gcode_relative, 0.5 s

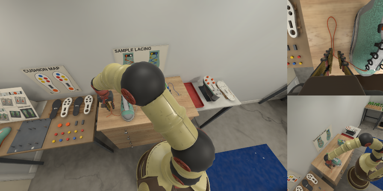R 480 371 1005, 1 0 -100, -1 -100 0, 18. Camera 44 191 1733, 57 -10 -82, -16 -99 1

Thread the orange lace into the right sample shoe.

G91 G1 X-0.4 Y0.5 Z-4.1
